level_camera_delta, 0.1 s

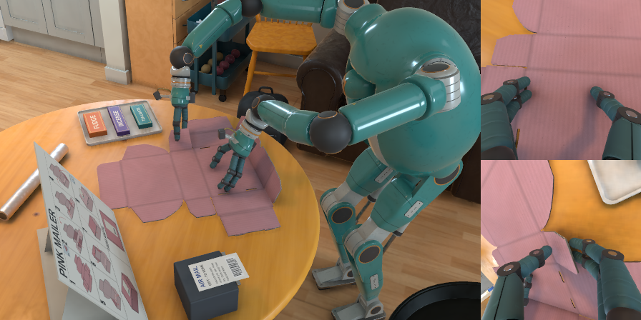R -154 938 1361, -3 89 -45, 6 45 89, 26, tips 0 -22 145, 12 21 146, -12 22 147. L -22 948 1184, -51 83 -22, -31 6 95, 93, tips 0 55 145, 12 -54 146, -12 -54 147. Base. Camera 970, 2 60 80, 100 -4 0

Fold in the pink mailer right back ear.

R499499494506495502491t500505500i500496500m500495500 L502518498500500497510t500508499i500500500m500497500 B500500500
